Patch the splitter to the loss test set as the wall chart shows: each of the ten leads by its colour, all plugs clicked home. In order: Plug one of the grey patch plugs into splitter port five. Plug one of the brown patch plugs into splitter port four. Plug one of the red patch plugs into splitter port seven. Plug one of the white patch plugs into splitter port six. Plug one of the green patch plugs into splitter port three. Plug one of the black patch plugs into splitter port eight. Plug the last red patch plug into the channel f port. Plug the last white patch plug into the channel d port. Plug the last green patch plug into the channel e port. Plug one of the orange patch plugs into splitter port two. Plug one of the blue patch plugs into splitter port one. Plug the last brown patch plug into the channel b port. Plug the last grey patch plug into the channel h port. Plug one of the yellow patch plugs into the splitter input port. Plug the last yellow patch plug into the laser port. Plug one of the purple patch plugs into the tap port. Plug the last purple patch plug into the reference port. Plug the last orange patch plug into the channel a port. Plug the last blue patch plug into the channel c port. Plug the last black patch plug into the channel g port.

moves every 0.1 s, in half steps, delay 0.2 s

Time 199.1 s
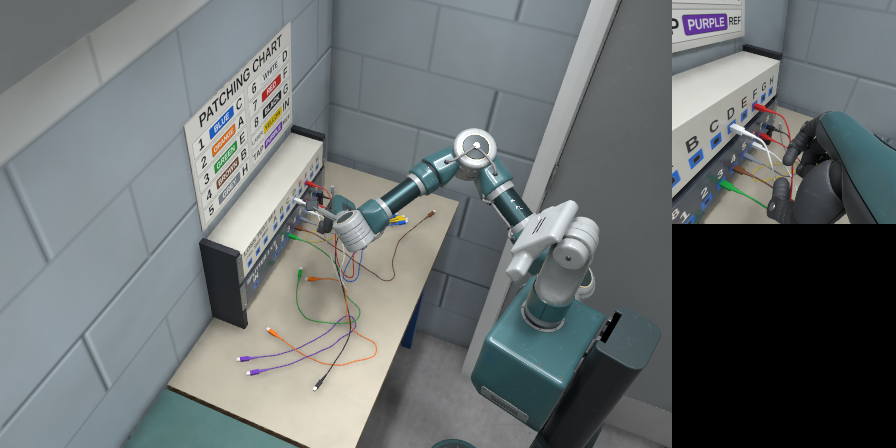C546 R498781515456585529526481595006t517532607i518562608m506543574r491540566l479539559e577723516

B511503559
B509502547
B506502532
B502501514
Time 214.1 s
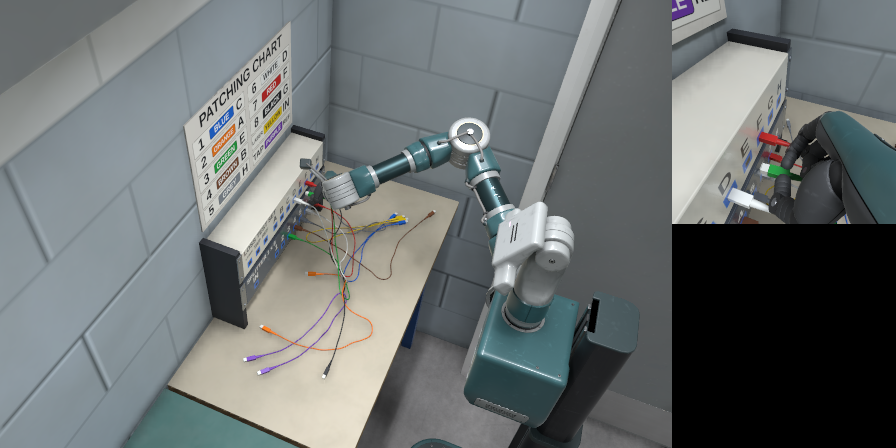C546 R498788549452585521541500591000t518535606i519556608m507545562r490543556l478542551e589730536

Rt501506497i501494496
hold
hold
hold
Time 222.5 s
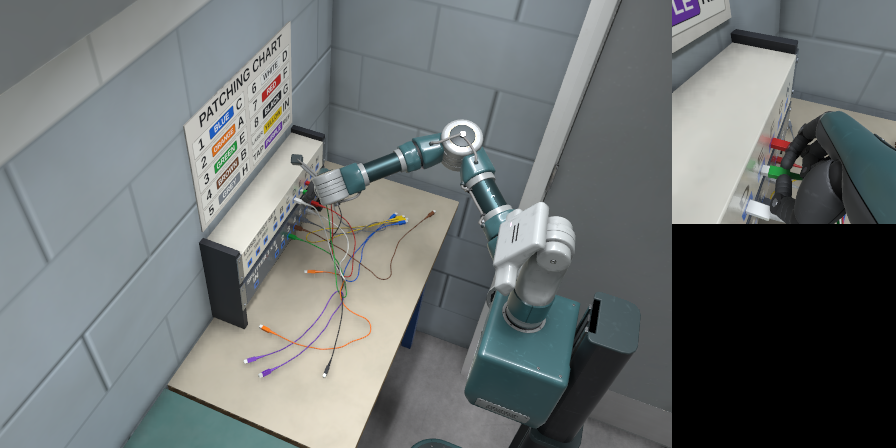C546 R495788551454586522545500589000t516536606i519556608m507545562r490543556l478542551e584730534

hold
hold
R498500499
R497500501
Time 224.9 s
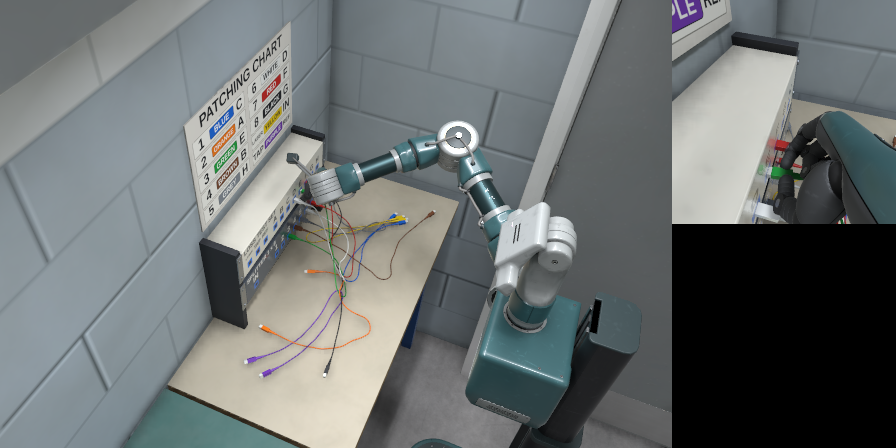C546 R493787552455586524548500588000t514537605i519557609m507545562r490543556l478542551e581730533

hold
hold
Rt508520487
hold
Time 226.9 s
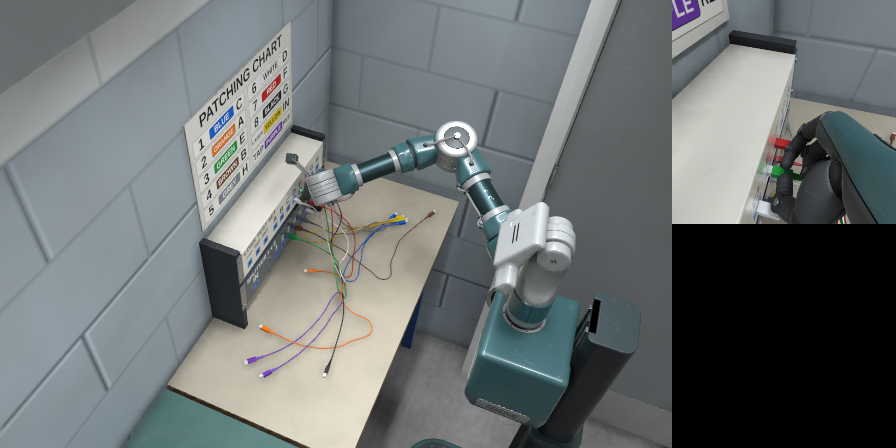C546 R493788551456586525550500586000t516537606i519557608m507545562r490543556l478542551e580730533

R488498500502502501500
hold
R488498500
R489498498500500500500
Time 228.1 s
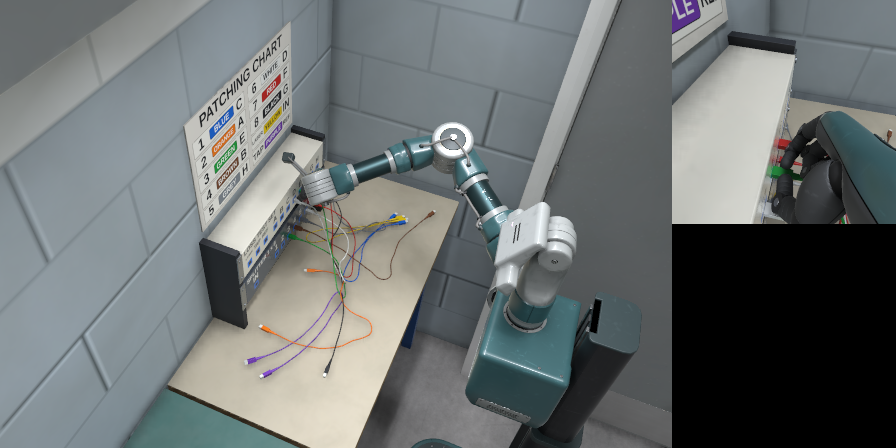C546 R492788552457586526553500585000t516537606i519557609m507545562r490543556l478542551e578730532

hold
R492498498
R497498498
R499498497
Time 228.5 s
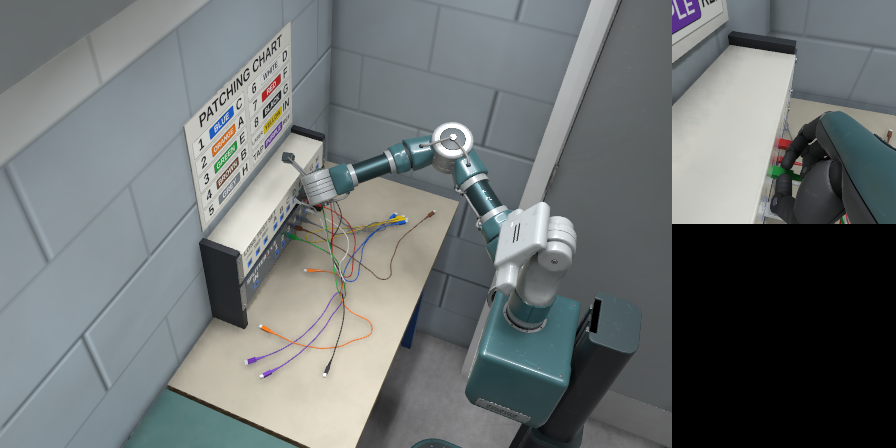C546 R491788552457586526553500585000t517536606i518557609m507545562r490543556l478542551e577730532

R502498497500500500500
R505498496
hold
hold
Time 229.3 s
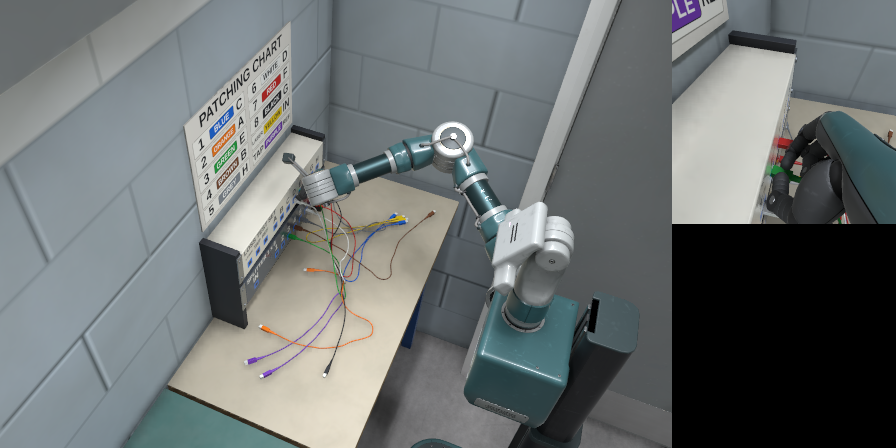C546 R492788551457586526552500585000t520536606i518556609m507545562r490543556l478542551e578730532

hold
R505498499500502500500
hold
hold
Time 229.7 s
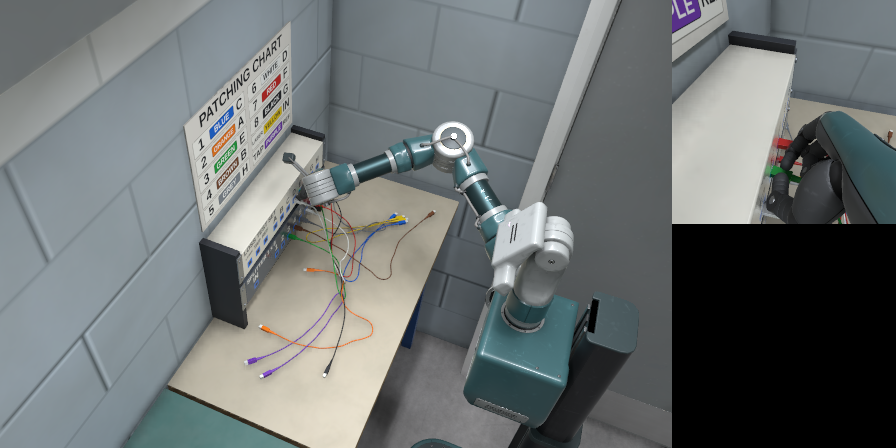C546 R492788552457586526552500585000t520536607i518556609m507545562r490543556l478542551e579730532

hold
hold
hold
hold
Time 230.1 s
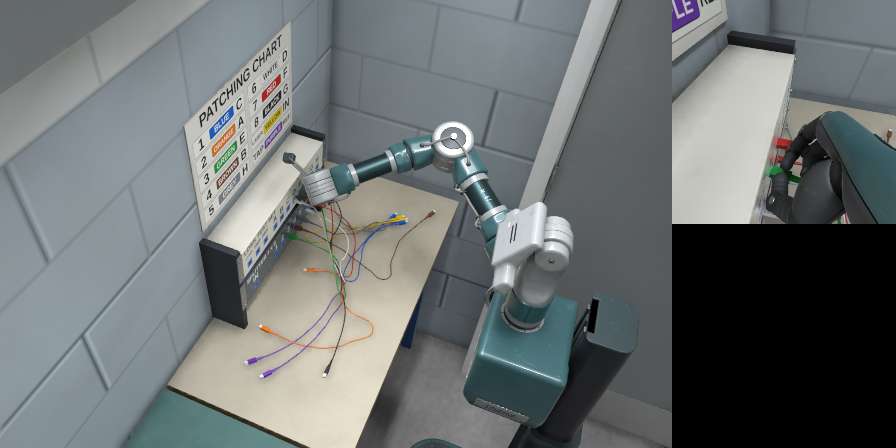C546 R492788552457586526552500585000t520536607i518556609m507545562r490543556l478542551e579730532

hold
hold
hold
hold
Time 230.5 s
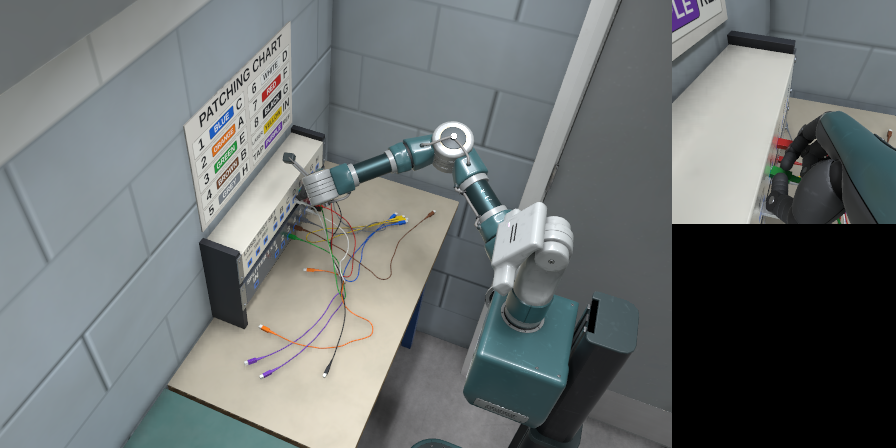C546 R492788552457586526552500585000t520536607i518556609m507545562r490543556l478542551e579730532

Rt502522486
hold
hold
hold
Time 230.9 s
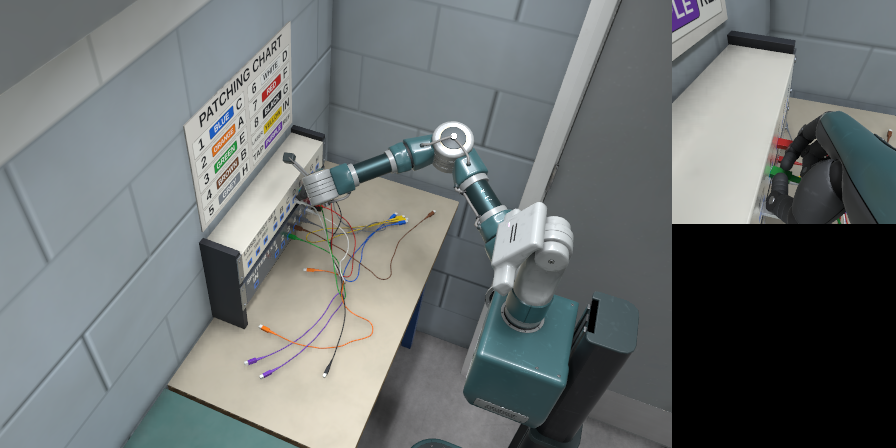C546 R492788552457586526552500585000t520536607i518556609m507545562r490543556l478542551e579730532

hold
hold
hold
hold
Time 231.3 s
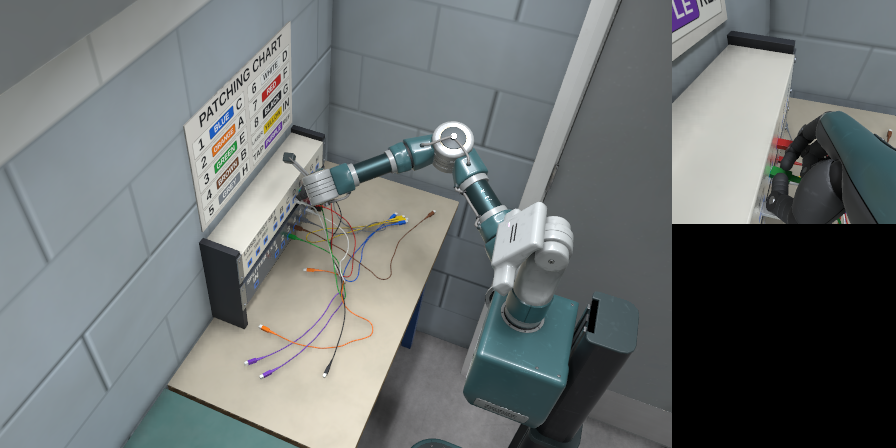C546 R492788552457586526552500585000t520536607i518556609m507545562r490543556l478542551e579730532

hold
hold
hold
hold
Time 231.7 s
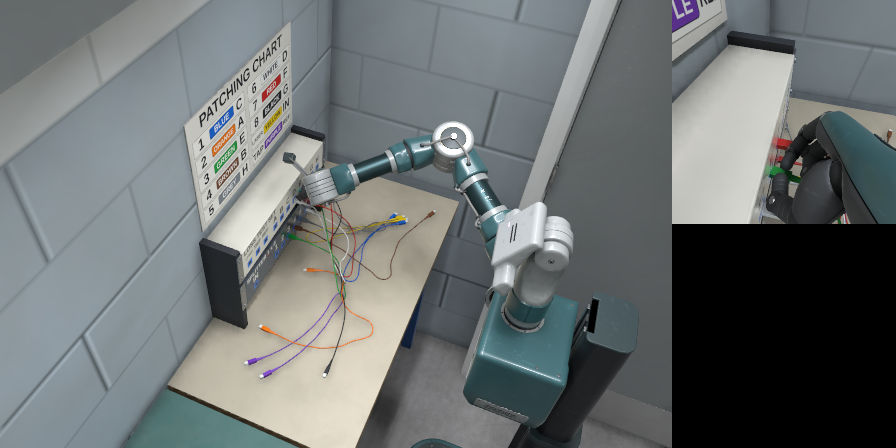C546 R492788552457586526552500585000t520536607i518556609m507545562r490543556l478542551e579730532

hold
hold
R502498497500500500500
hold
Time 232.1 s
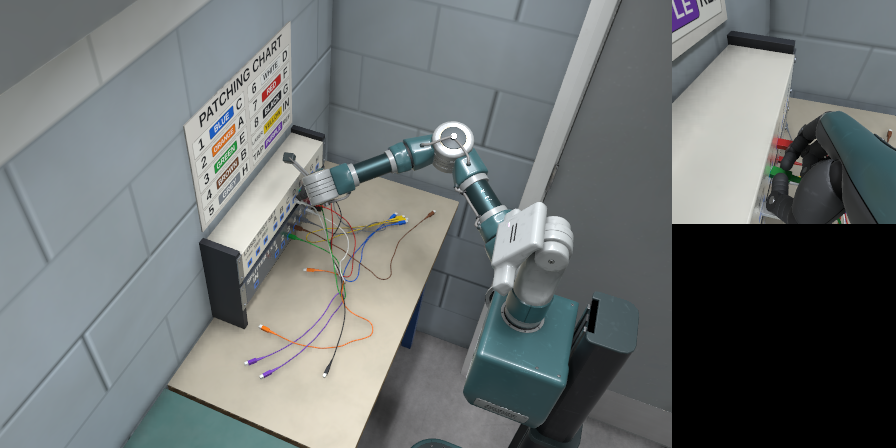C546 R492788552457586526552500585000t520536607i518556609m507545562r490543556l478542551e579730532

Rt501522485i505480483
hold
hold
R502498497
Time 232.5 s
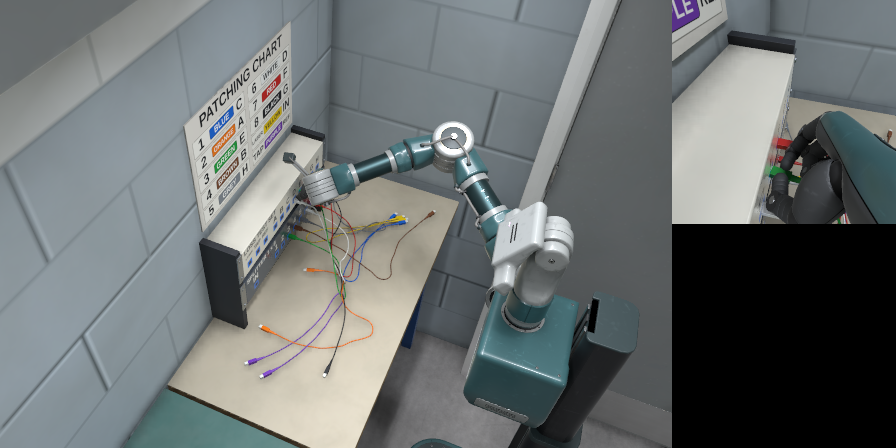C546 R492788552457586526552500585000t520536607i518556609m507545562r490543556l478542551e579730532

hold
hold
hold
Rt500514492i503486491
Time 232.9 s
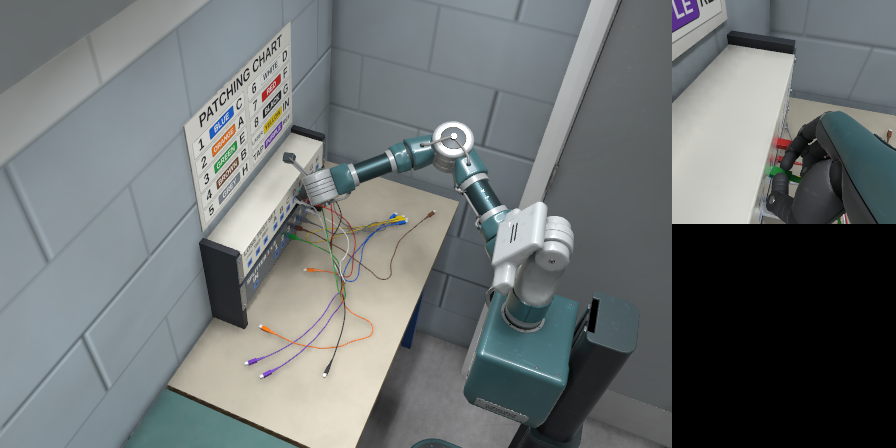C546 R492788552457586526552500585000t520536607i519556609m507545562r490543556l478542551e579730532

Rt500502499i501497499
Rt500499500i500501500
Rt500498500i500502500
Rt500497500i499503500
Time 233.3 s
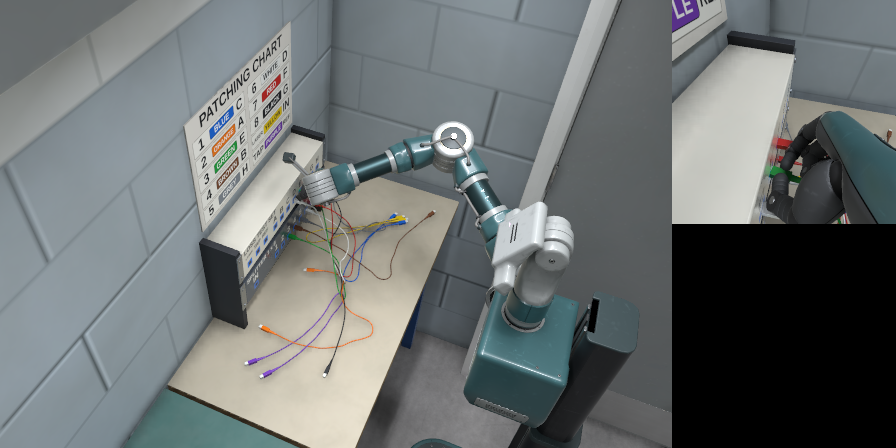C546 R492788552457586526552500585000t520536607i519556609m507545562r490543556l478542551e579730532

Rt500497500i499503500
Rt500497500i499504500m500500501
Rt500499500i500504500
Ri500504500
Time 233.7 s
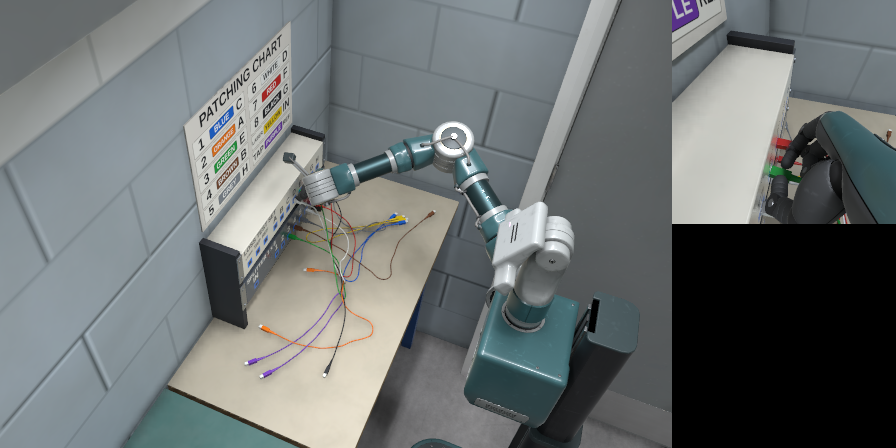C546 R492787551457586526552500585005t520533607i518559609m507545562r490543556l478542551e579730532

Ri500504500
hold
R503498499
R503498502
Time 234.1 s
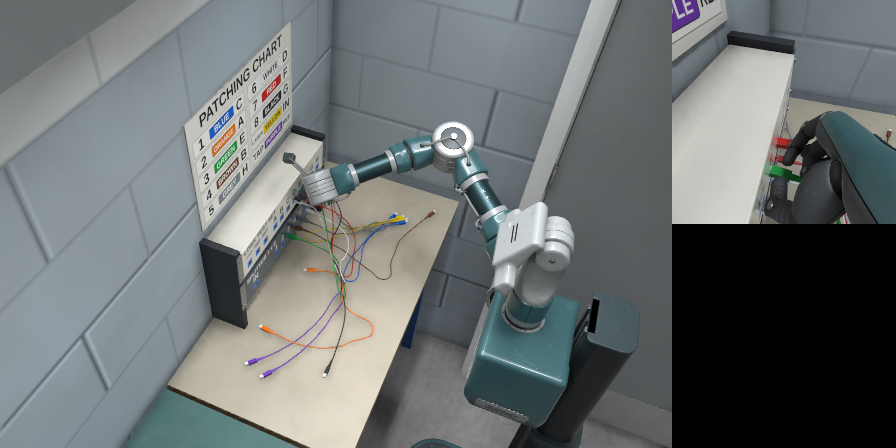C546 R492787551457586526552500585007t520532607i518562608m507545563r490543556l478542551e579730532

R504498500
R507492497
R514476488i499500501
R522462471m500499502r500499502l500499501
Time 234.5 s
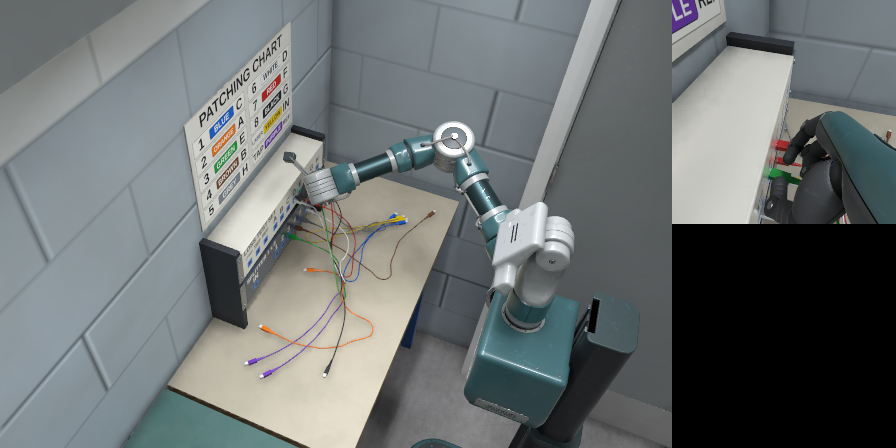C546 R493787552457586526552500585008t520532607i518564608m507545563r490543556l478542551e580730533

R525462443500496500500t499500500i500499500m500499505r500496503l500498505
R521472419501494498500t498500500i500498499m500500506r500498506l500499504
R511490401501492498500m499500506r500499504l501498504
R497506393500494500500i500499499m499500506r500500503l501499504
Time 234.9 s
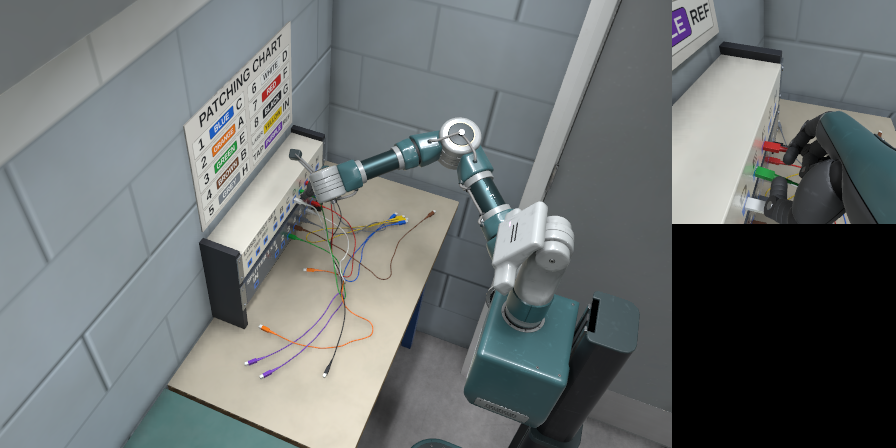C546 R497781544457586525551500586007t519532607i518563609m507544567r490540558l478540553e582726532

R488522392499498497500m500499504r500501504l501499504
R482534395498502496500m500500502e432498461
R477546402498506496500m500500501r500500502
R476556413498508496500r500500502l500500501
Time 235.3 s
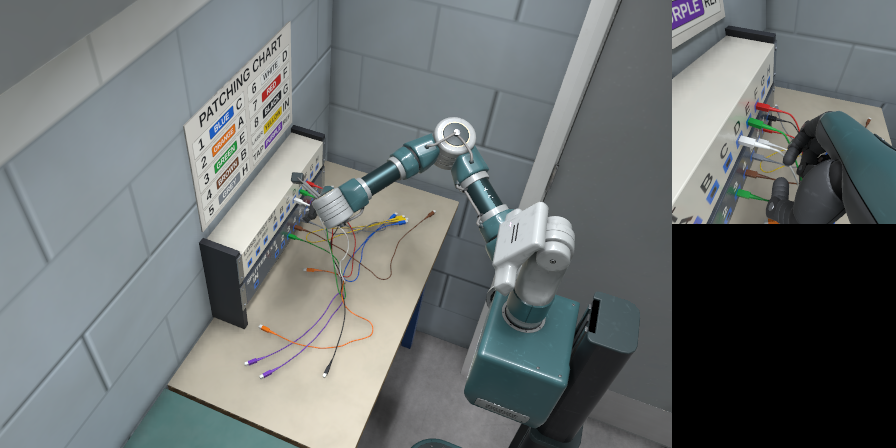C546 R496783522457587524548499588006t518532607i518562608m506543573r490541563l479539558e571724526

R477572425497510498500
R486586442498510499500r500500501
R494598464
R498600480500504500500
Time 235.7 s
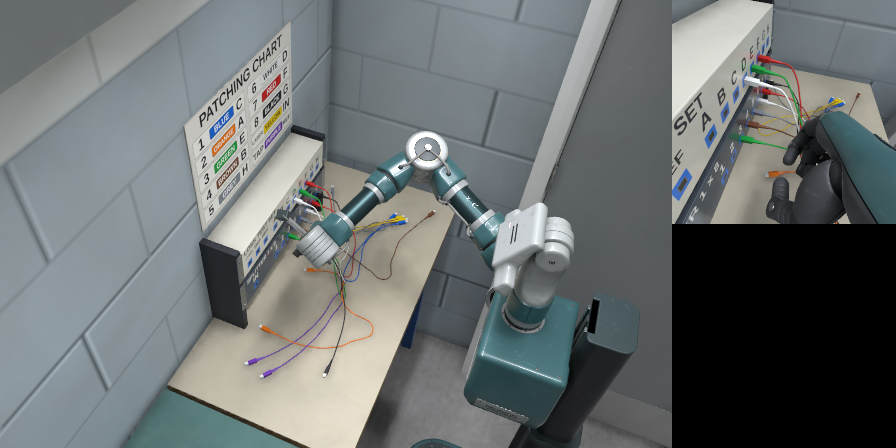C546 R491794506460588525553500585006t518532607i518562608m506543574r490541566l479539560e559729519

R502596489500504500500
R502582492500504500500
R503560495
R502538497499502502500
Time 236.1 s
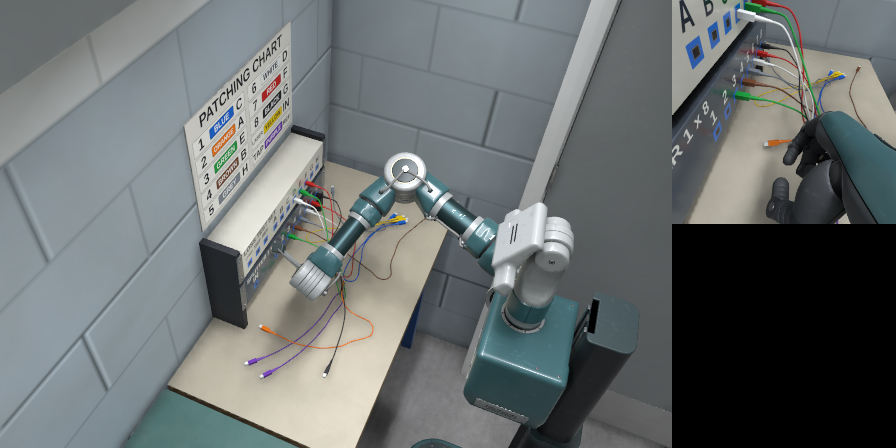C546 R491817501462588527557499582006t518532607i518562608m506543574r490541566l479539560e549743514

R502518497
hold
hold
hold
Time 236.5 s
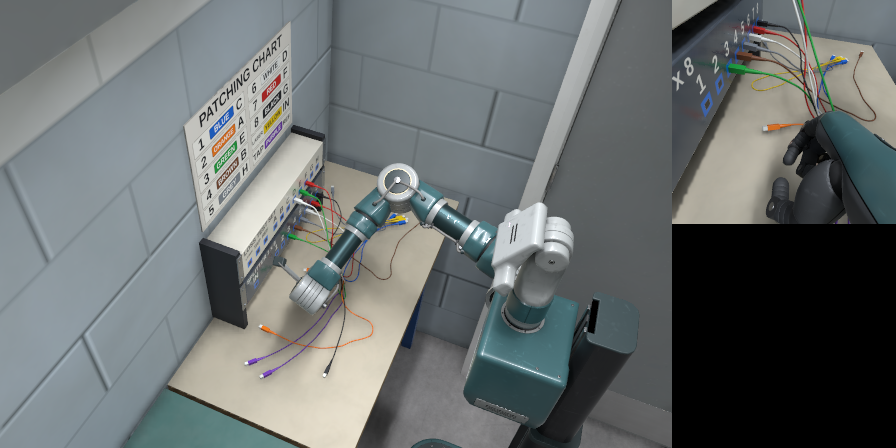C546 R491825501462588528558500581006t518532607i518562608m506543574r490541566l479539560e548746514

hold
R499498497
R498498496
hold
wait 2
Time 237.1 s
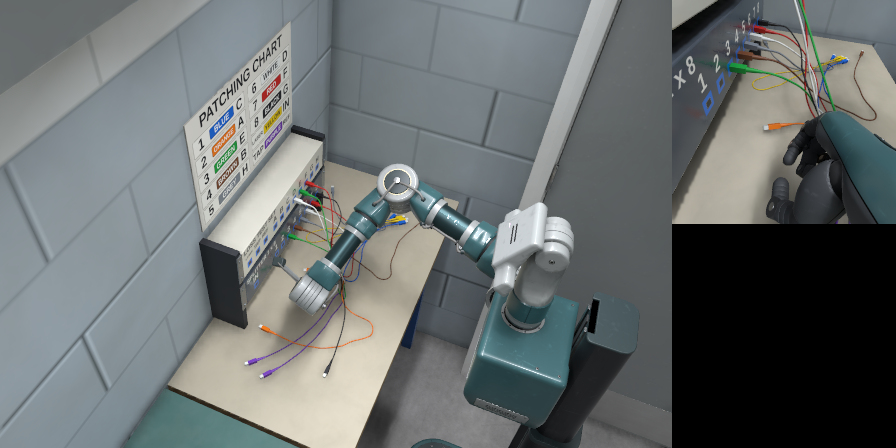C546 R490825501462588527558500581006t518532607i518562608m506543574r490541566l479539560e548746514

R501502503502504501500t499495500i499504500
R499502506501508503500t499490500i499510500
R498504508501510505500t498486501i498515500
R499502509501510505500t498485506i498517507
R500504507501510505500t497485512i498517515
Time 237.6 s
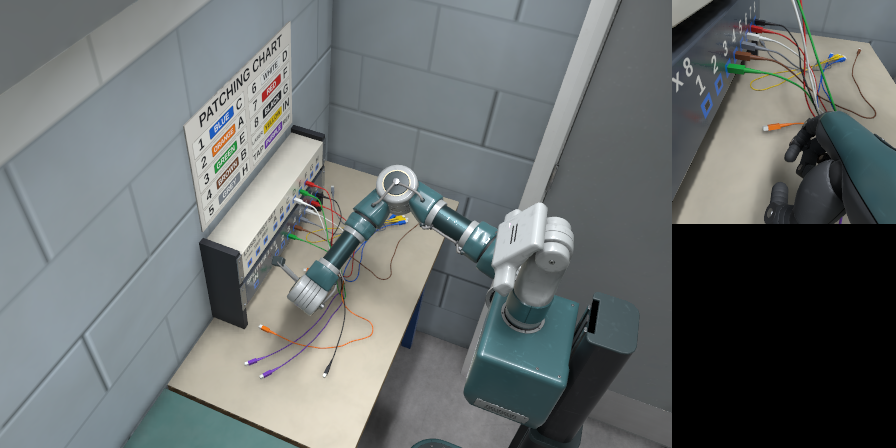C546 R490825502461587530562501579020t517523607i517572608m506543574r490541566l479539560e548747513

R499502509501510505500t499483515i499514515
R498502508504510505500t500482511i500513509
R498504508504512505500t502488506i501507504
R499504509502510504500t501494501i501506501
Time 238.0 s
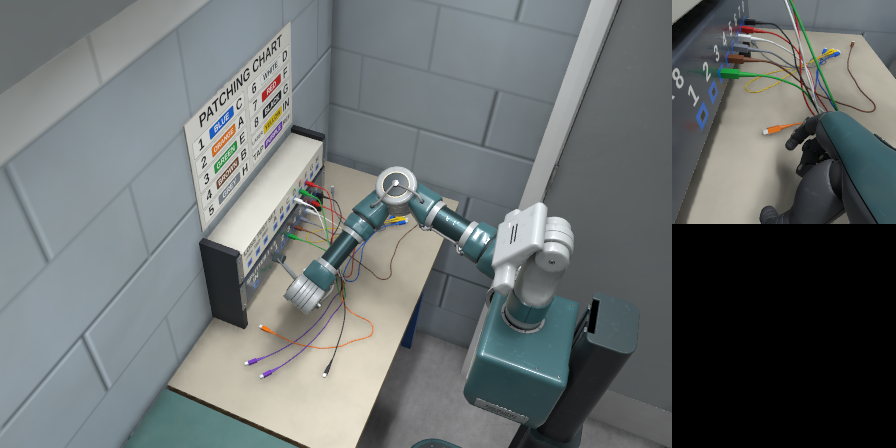C546 R489826505460585534567502574052t515501623i515593625m506543574r490541566l479539560e548748513

R498504511501510505500t500497500i500503500
R498504511501510505500
R498504511501510505500
R497504512504510505500
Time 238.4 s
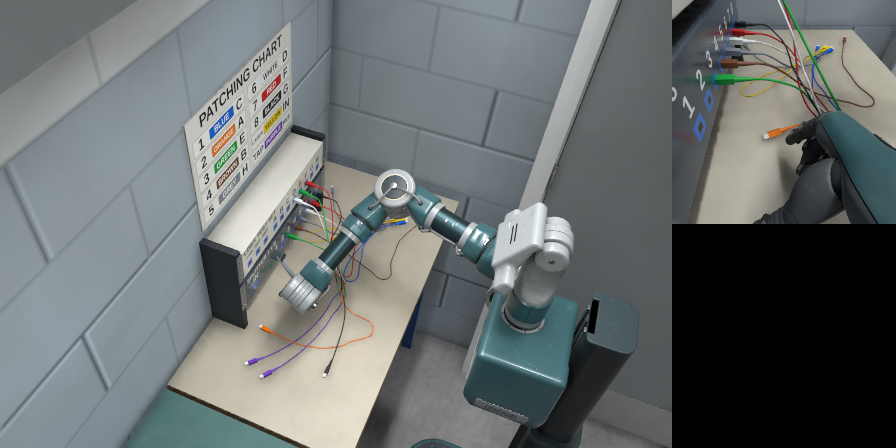C546 R489827507460583538573504568063t515494625i515600625m506543574r490541566l479539560e547750513

R498506515504510505500
R497508517502510504500
R497508517502510504500
R497506517502510504500
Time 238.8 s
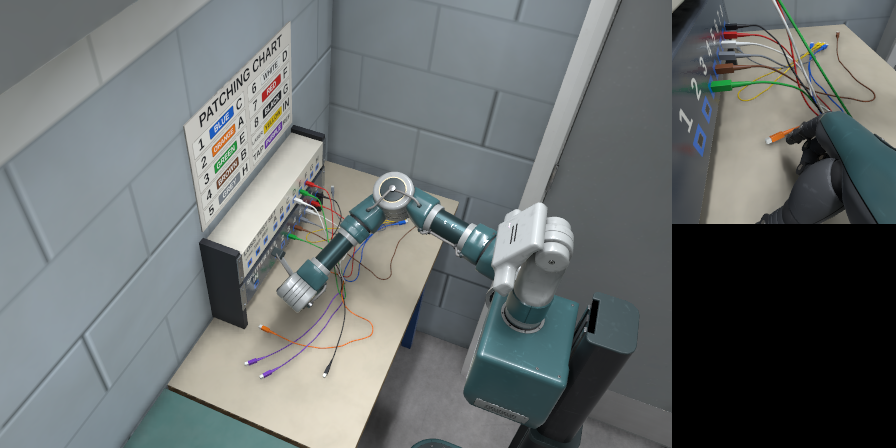C546 R488829511460581543578505563063t515493625i515600625m506543574r490541566l479539560e547752513

R497506517502508504500
R496506519502508504500
R497506517502506504500
R499504509
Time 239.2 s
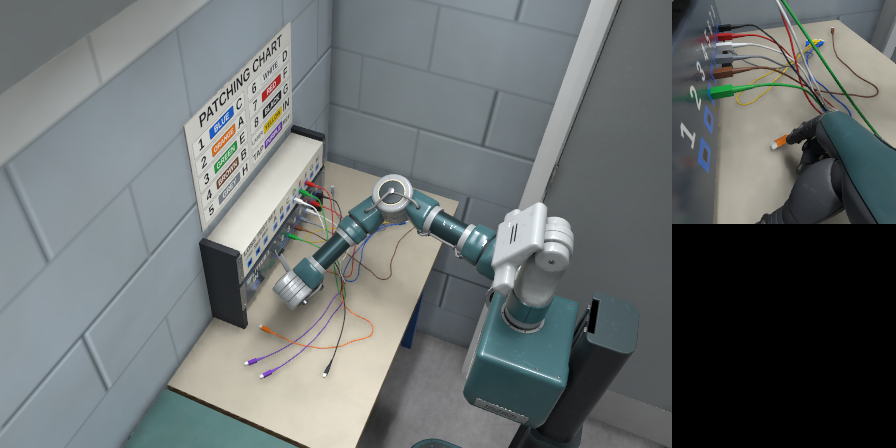C546 R487830515461580546581506558063t515493625i515600625m506543574r490541566l479539560e547753513

hold
R501498498
hold
R500498500
R500504504502502501500
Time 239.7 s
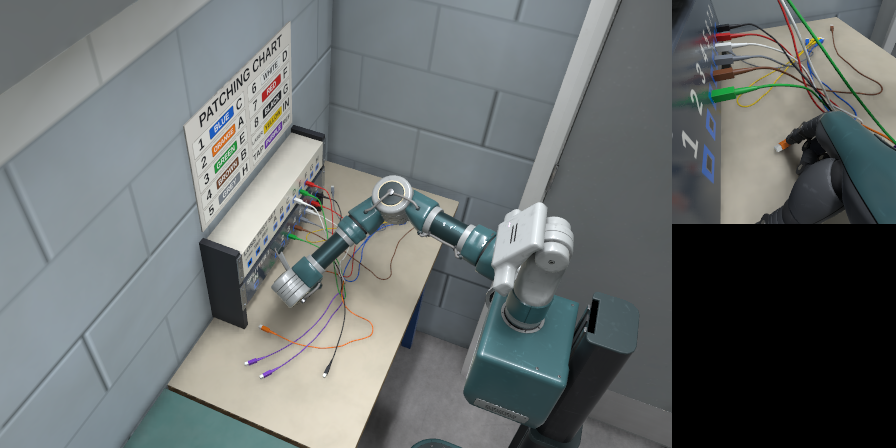C546 R487831517461579548582506557063t515493625i515600625m506543574r490541566l479539560e547754513

R500510512
R501514510
R501516505499500502500
hold
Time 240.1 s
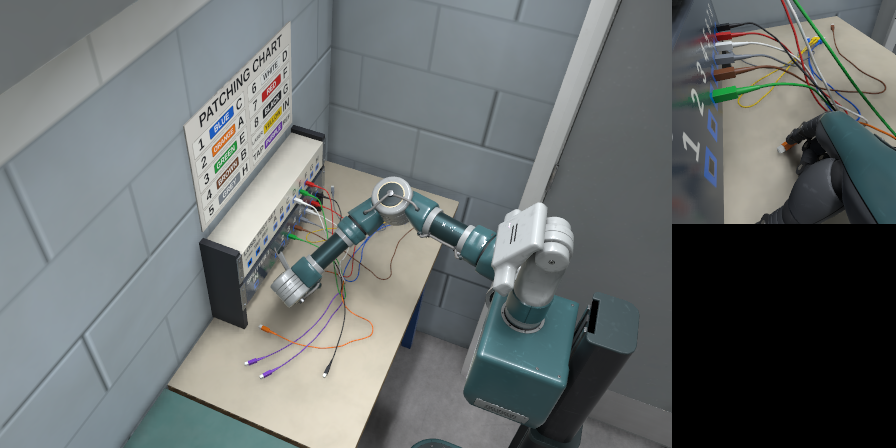C546 R487833519461578548583506556063t515493625i515600625m506543574r490541566l479539560e547756513

R501504498
hold
hold
R500502496
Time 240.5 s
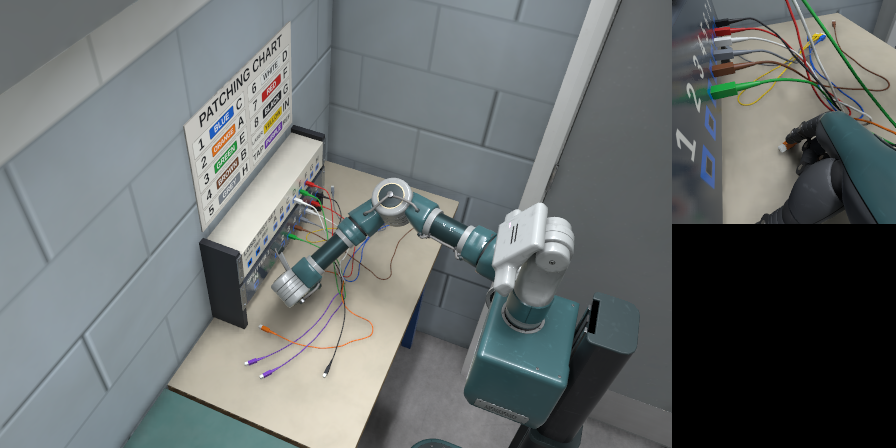C546 R486834519461578548583507556064t515493625i516600625m506543574r490541566l479539560e547756513

R497502486500498500500
R495500474498496499500i499499500
R493500465498494499500
R492498460497494501500
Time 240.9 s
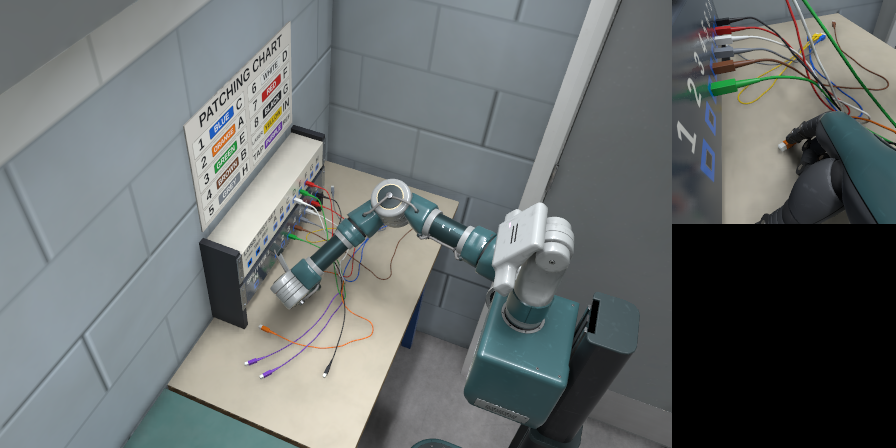C546 R486834517461579548582506557063t515493625i515600625m506543574r490541566l479539560e546757512

R493498458497492501500
R494498459498490499500
R494498459498486499500
R497500458498484499500
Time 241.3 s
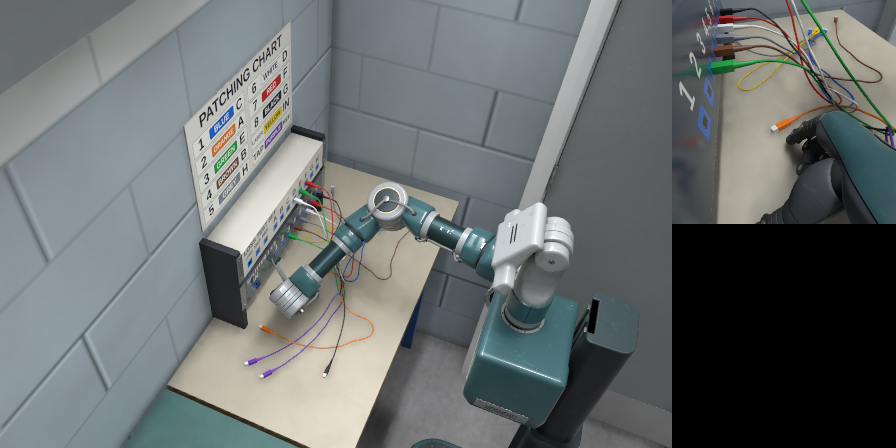C546 R484834510459580544579507561063t515493625i515599625m506543574r490541566l479539560e544757509

R499500460498482499500
R502500459498480499500
R502500459497478501500
R502502459497476501500
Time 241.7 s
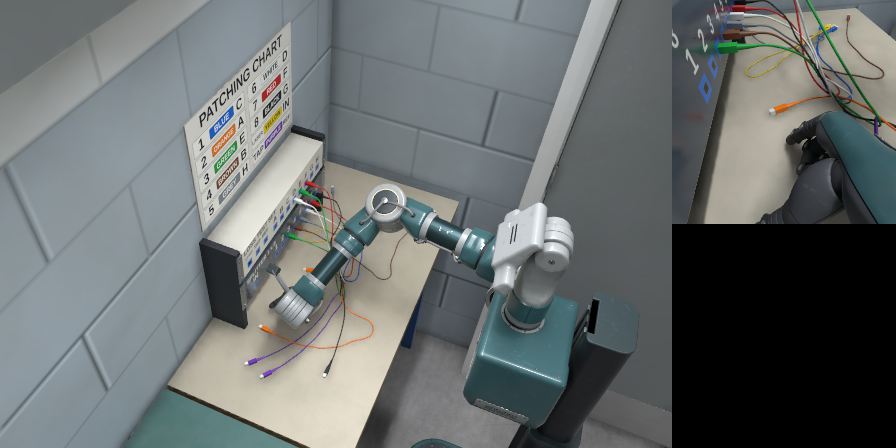C546 R483834500454581537570507571063t515493625i515599625m506543574r490541566l479539560e543756507

R500500461498476499500
R502500462499476497500
R502500462499474497500
R504502463498474499500
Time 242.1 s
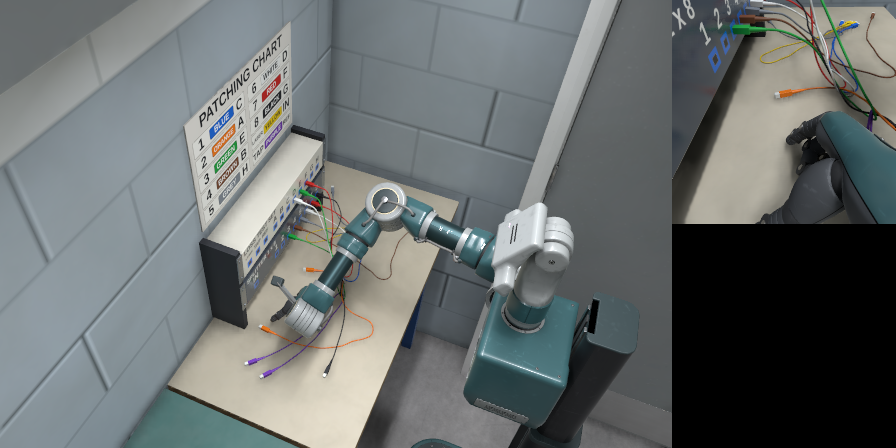C546 R483835493449581528558508581063t515493625i515599625m506543574r490541566l479539560e542755507

R505502465498474499500
R505502468499476497500
R503502469499476497500
R504502467499476497500
